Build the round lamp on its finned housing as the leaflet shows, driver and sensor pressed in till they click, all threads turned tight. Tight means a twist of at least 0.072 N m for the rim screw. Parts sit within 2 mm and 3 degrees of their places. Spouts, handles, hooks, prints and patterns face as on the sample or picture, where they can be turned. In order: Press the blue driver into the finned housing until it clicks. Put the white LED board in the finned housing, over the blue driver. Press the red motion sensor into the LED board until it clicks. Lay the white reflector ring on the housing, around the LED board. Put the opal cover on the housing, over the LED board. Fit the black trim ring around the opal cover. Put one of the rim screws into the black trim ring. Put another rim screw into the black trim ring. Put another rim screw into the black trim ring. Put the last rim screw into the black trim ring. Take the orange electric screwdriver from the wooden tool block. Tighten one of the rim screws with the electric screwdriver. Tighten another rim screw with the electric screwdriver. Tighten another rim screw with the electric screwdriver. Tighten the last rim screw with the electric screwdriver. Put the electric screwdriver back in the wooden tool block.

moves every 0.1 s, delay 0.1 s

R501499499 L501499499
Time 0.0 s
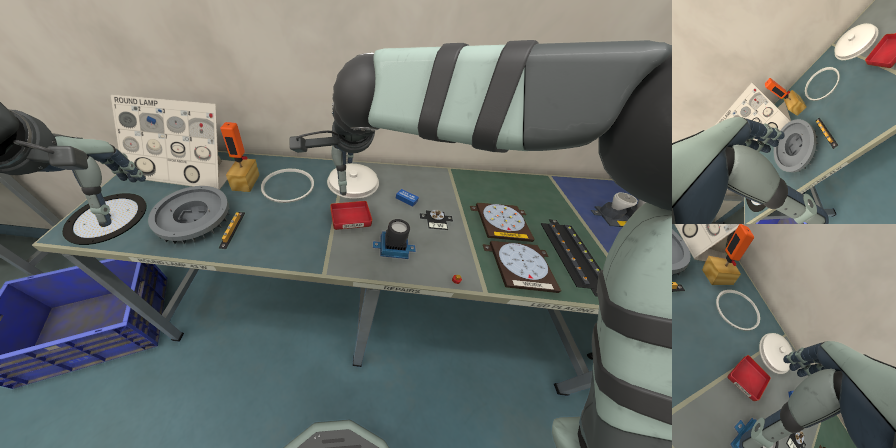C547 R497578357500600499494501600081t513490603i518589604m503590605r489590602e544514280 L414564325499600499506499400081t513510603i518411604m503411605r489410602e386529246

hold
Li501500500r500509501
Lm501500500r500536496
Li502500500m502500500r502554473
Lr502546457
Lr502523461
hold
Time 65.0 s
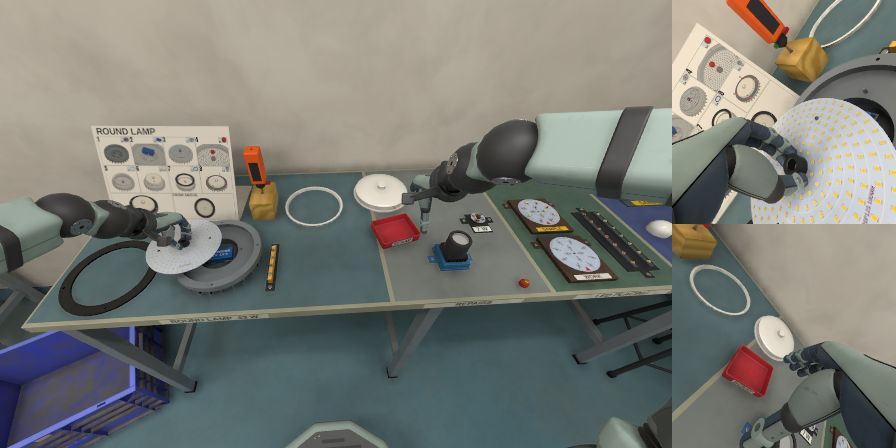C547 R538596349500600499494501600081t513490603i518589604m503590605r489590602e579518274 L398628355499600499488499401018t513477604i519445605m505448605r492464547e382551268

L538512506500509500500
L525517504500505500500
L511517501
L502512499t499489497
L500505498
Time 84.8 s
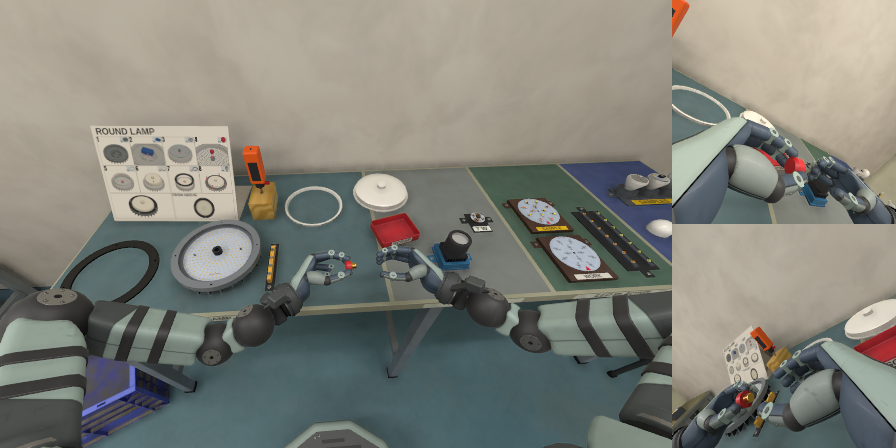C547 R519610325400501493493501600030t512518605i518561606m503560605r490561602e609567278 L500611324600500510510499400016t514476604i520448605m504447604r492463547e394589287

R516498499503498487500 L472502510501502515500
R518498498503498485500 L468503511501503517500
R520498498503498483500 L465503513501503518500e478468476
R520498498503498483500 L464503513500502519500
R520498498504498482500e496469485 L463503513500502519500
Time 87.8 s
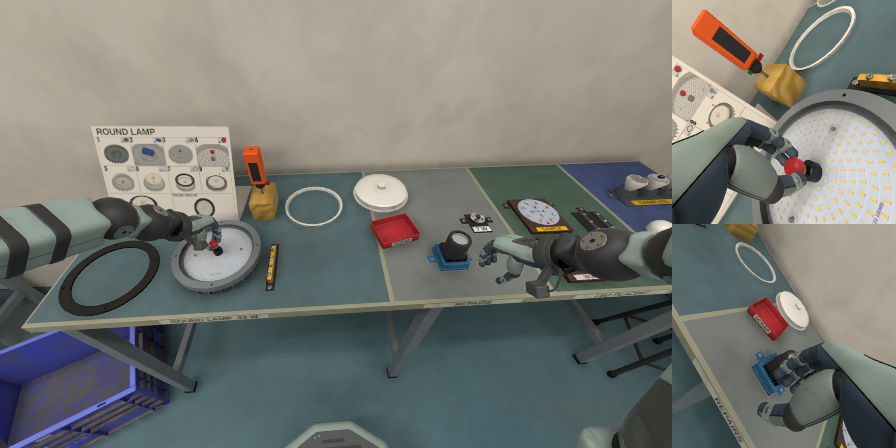C547 R575613323499600499470501595030t512518605i518561606m503560605r490561602e563509269 L414633358500600500481500402016t512475604i520448605m506447605r492463547e390547276

R501500499 L502499499t502490497
hold
hold
hold
hold
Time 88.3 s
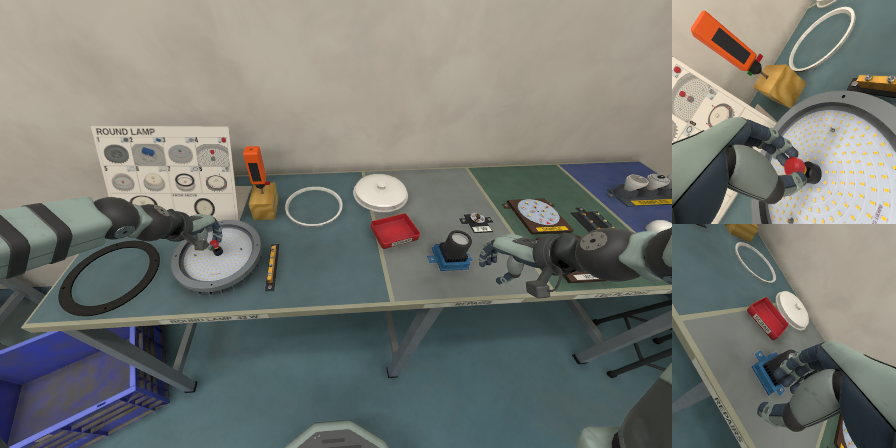C547 R575613323499600499470501595030t512518605i518561606m503560605r490561602e563510270 L415633358500600500481500402016t513475604i520448605m506447605r492463547e390547277

L501502498501500502500
L501504498501500504500
L501503499501500503500
L501501499
hold
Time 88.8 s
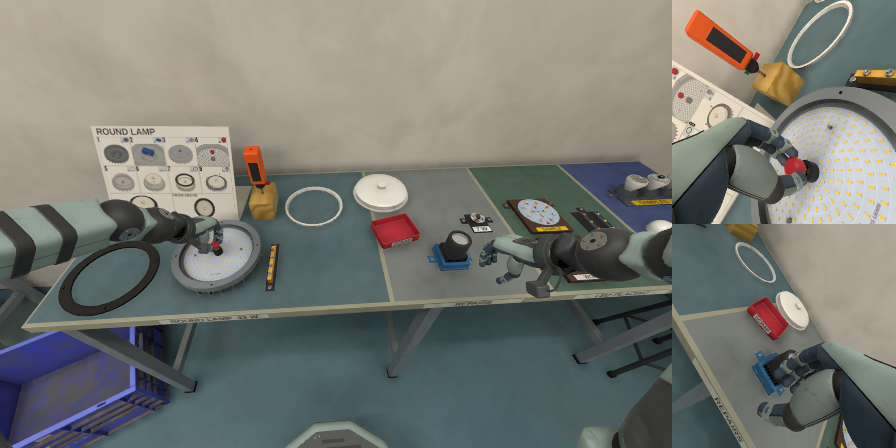C547 R575613323499600499470501595030t512518605i518561606m503560605r490561602e563510270 L415635358496600501481500402016t513475604i520448605m506447605r492463547e390547277

hold
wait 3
L500500499t502490498m499505498
hold
hold
hold
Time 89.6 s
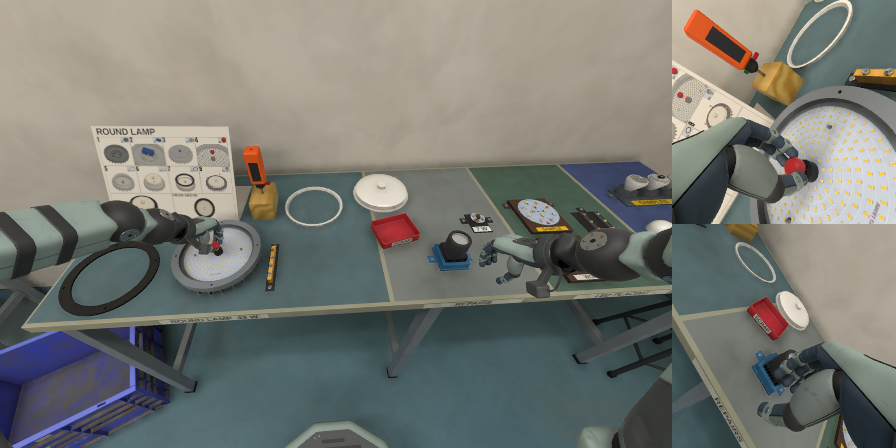C547 R575613323499600499470501595030t512518605i518561606m503560605r490561602e563510270 L415635358496600501481500402016t513476604i520448605m505447605r492463547e390547277

hold
L501501499
L501503499
R500500499 L500505500
L500505500
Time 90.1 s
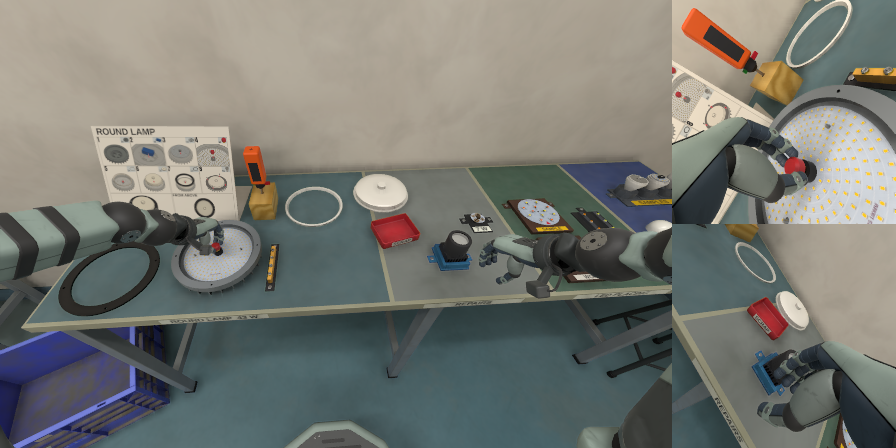C547 R575613323499600499470501595030t512518605i518561606m503560605r490561602e563510270 L415636358496600501481500402016t513476604i520448605m505447605r492463547e391548278

L500505499
L500504499500500501500
hold
L500499499500500500500
hold
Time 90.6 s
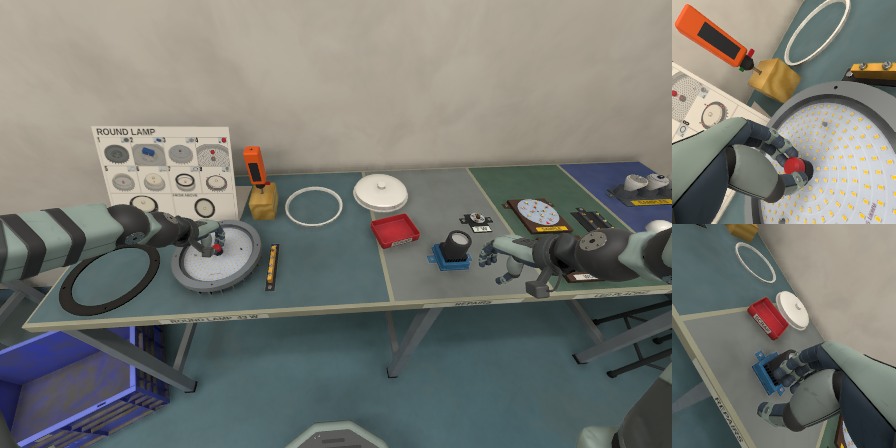C547 R575613324499600499470501595030t512518605i518561606m503560605r490561602e563510270 L415638358496600501481500402016t513476604i520448605m505447605r492463547e391549279

L500500499
hold
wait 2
Lt501489497
L500501498t502481493i498509497m500508497r500501501
L500503498t503474489i498513495m500512495
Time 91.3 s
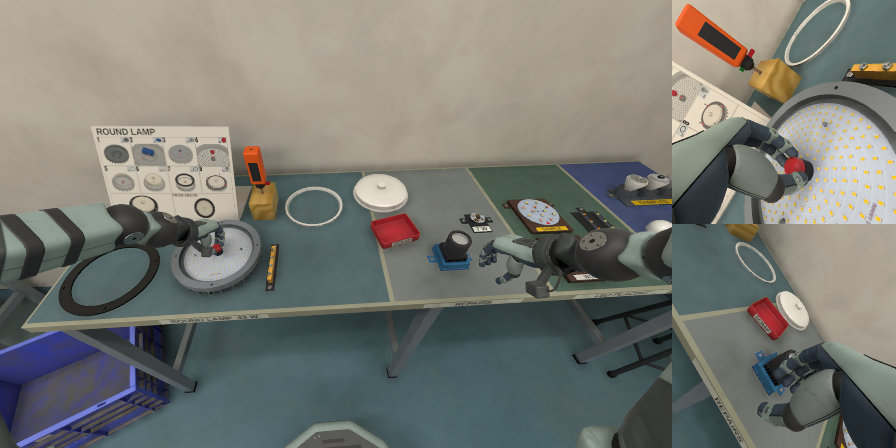C547 R575613324499600499470501595030t512518605i518561606m503560605r490561602e563510270 L415638358496600501481500402016t513476604i520448605m505447605r492463547e391549279

L500505498
L500507498t503474489i498514495m500513494
L500508498r500499499
L500510497499500500500
L500512497
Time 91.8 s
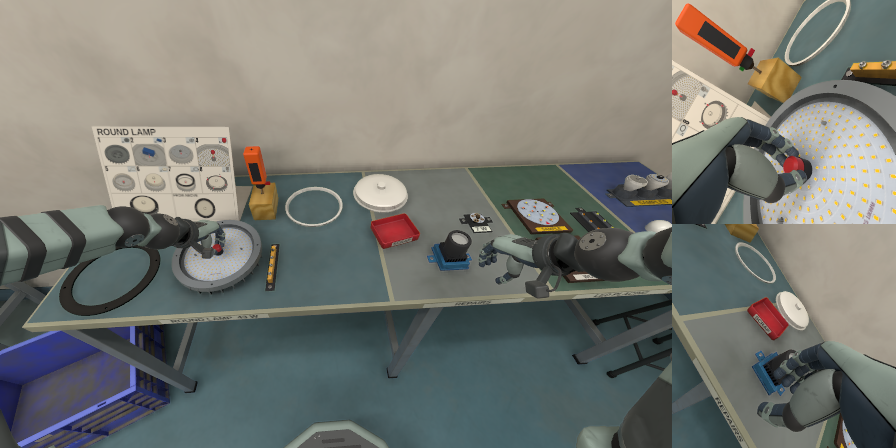C547 R575613324499600499470501595030t512518605i518561606m503560605r490561602e563510270 L415638358496600502481501402014t514474604i521449605m505447605r492464548e391549279

L500514496
L500516496
L500518495
L499520495
L499522494
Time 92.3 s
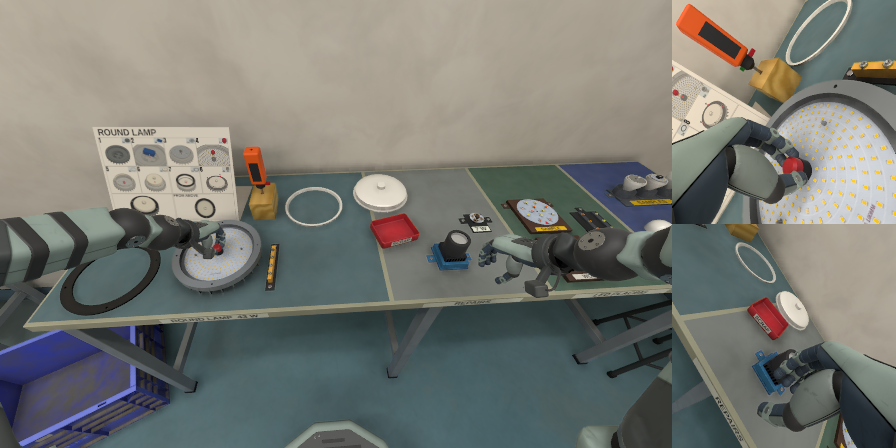C547 R575613324499600499470501595030t512518605i518561606m503560605r490561602e562510271 L415639359496600503482503402014t513475604i521450605m505448603r492463547e390550280

L499523493
L499501501500500500500t502473489m500510498
hold
Lm500511496
hold
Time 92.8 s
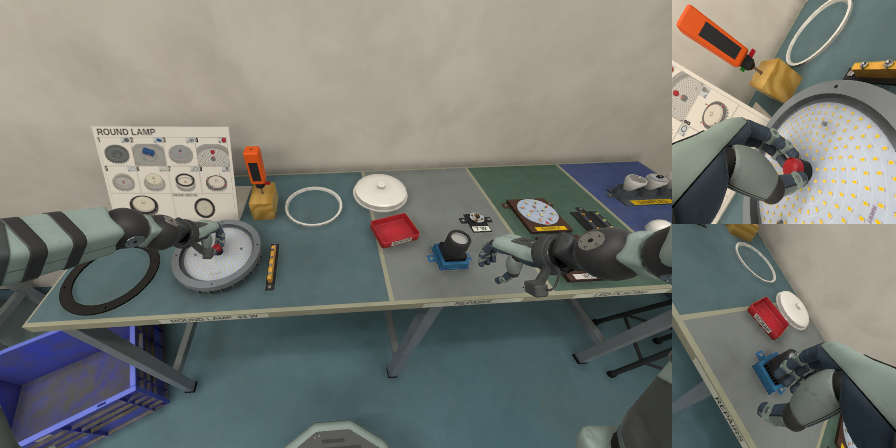C547 R575613324499600499470501595030t512518605i518561606m503560605r490561602e563510271 L415639359496600504482503402014t514477604i520452604m505450603r492463547e391550279

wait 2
L500501501
L500500501t501478492i498508497m499507497
Lt500492498i499503499m500503499
Lt500501500i500499500m500499500
hold
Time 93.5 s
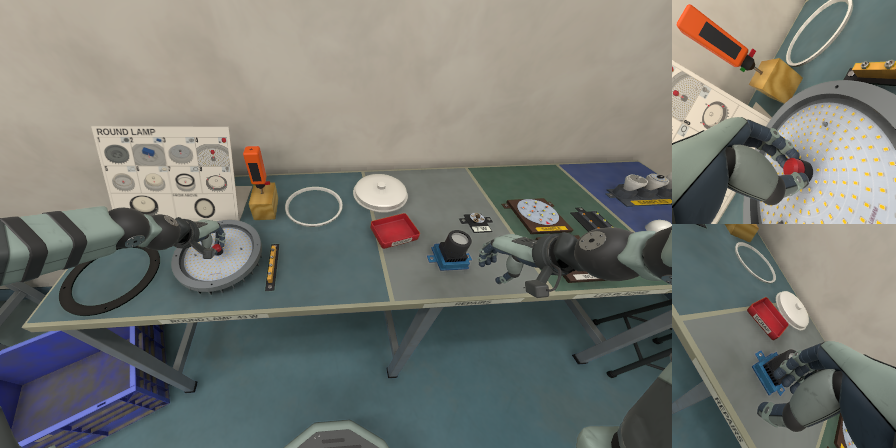C547 R575613324499600499470501595030t512518605i518561606m503560605r490561602e563510270 L415639359496600504482503402015t514478604i520451605m505450604r492463547e391549279

Li500499500m500499500
R500500499 Lt500499500i500499500m500499500
Lt500501499i500497500m500497500
L500499499t499504499i500491500m500493500r500501502
Lt499506499i500489500m500491501r500502505
Lt499505500m500492501r500502506
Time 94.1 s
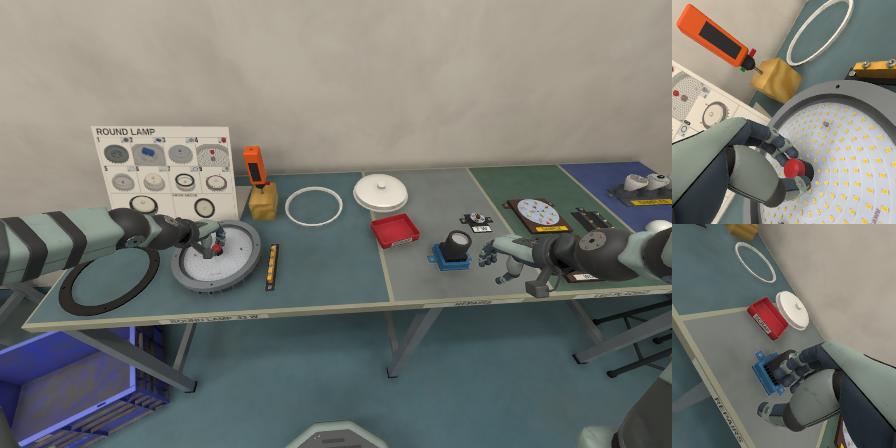C547 R575613324499600499470501595030t512518605i518561606m503560605r490561602e563510270 L415639359496600504482503402023t514482604i521447605m505446604r492464547e391549279

Lt499501500i499495500m500495501r500502506
Lt500499501i499497501r500501504
hold
Lr500500502
Lt500499500r500500501
hold
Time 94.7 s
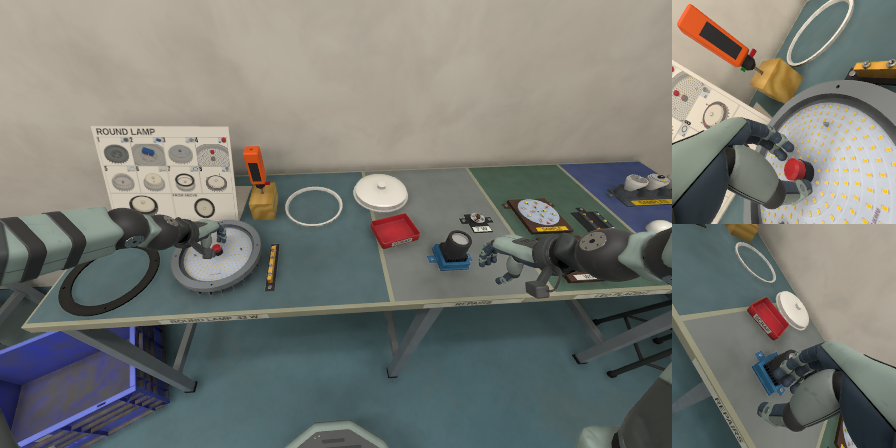C547 R575613323499600499470501595030t512518605i518561606m503560605r490561602e563510270 L415639359496600504482503402034t513484605i520437606m505438605r492466555e391549279

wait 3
Lt500503501i500496501m500498501r500500501
Lt499511501i500488501m500491501r500501511
Lt500520500i499479500m499482501r498490535
Lt500523498i498479498m498477500r497463545
Li498485497m498480499r497448536
Lt500510498r499456515
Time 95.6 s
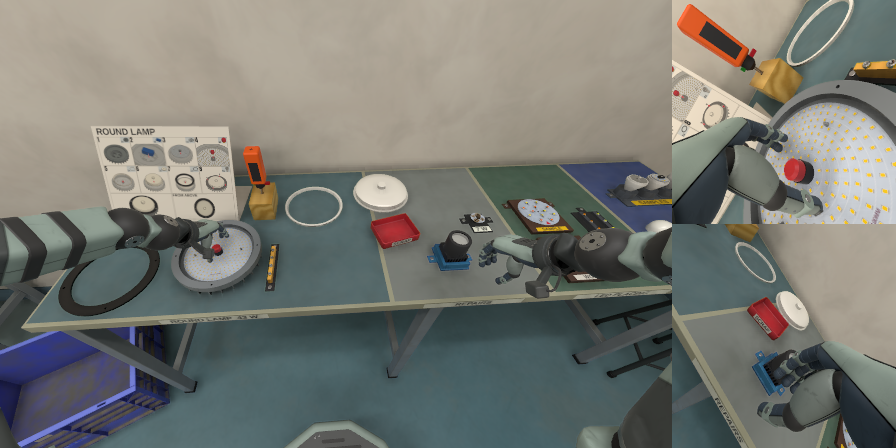C547 R575613324499600499470501595030t512518605i518561606m503560605r490561602e563510270 L415639359496600504482503402075t513504605i518415606m504418606r489449597e391549279

Lr501474501
Lr501488498
hold
L501497499t500492501i500503500m500504500r500501499
L503492499500499499500t500489501i500507500m500507500r500507499
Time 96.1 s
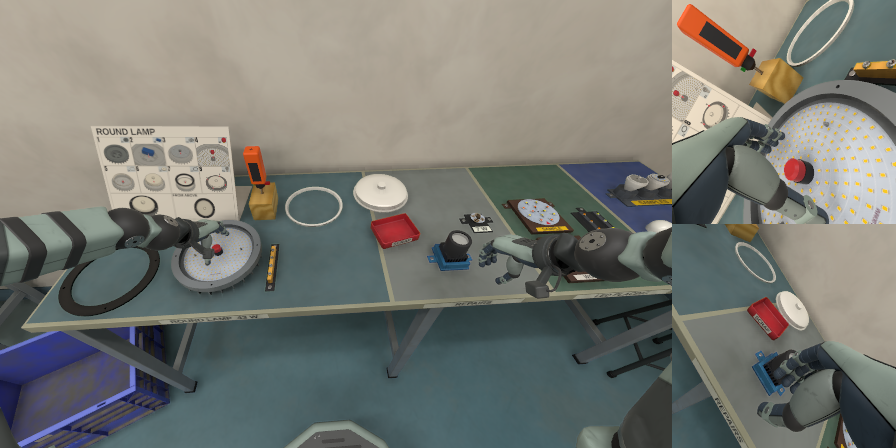C547 R575613323499600499470501595030t512518605i518561606m503560605r490561602e563510270 L415639359496600504482503402081t513511603i518412605m503410605r490411603e391549279

L507489498499496498500t500488501i500509500m500510500r500510500
L513490497498490496500t500494500i500509499m500511500r500511500
L517492497497486493500t500494500i500503499m500505500r500505500
L520494497497484492500i500504500m500505500r500504500
L520495497497484493500t500495500i500503500m500501500r500503500
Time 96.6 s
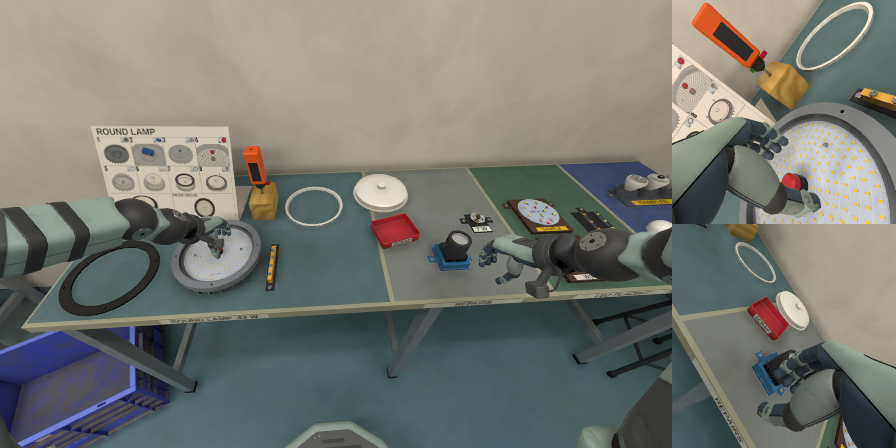C547 R575613324499600499470501595030t512518605i518561606m503560605r490561602e563510270 L421634358504600500498500400062t513497604i517424605m503422605r490423602e393547279

L519495497497484493500t500489500i500508500m500504500
L520495496497484492500t499500500i500501500m500502500
L520496496496484492500t500502500m500502500
L519496496496484493500
L519495496497484493500
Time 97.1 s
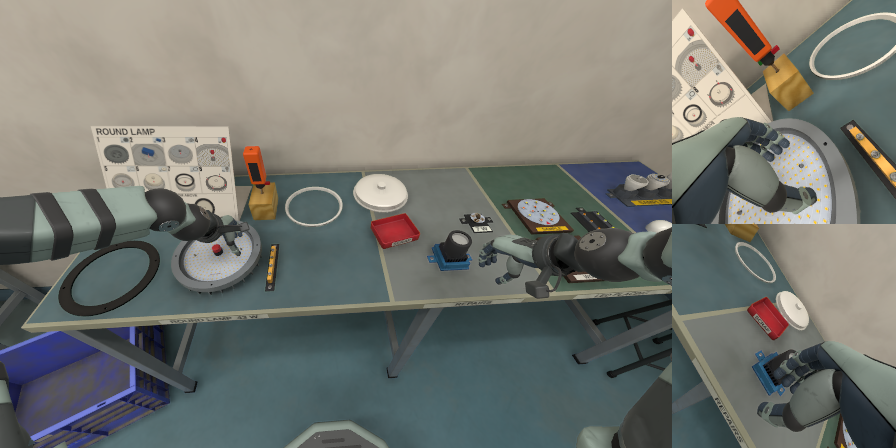C547 R575613323499600499470501595030t512518605i518561606m503560605r490561602e563510270 L432632357518598497528492404055t512493604i517427605m504426605r490426602e399544283

L520495496497484492500
L520495496497484492500
L519495496497484493500
L519495496497484492500e512502509
L519496496497484492500e511503508
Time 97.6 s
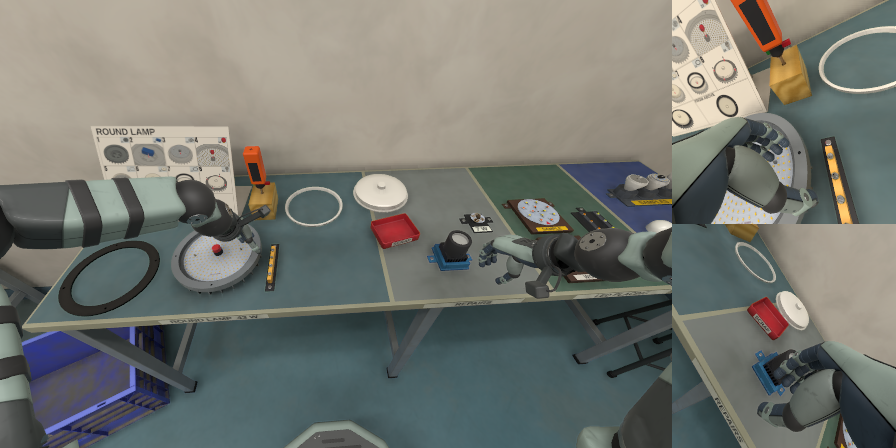C547 R575613323499600499470501595030t512518605i518561606m503560605r490561602e563510270 L443630355532595499554481418056t513495604i517427605m504426605r490426602e406542287

L519496496497484493500e513501508
L519495496496484493500
L519495496497484492500
L520496495497484492500
L520496495497484492500
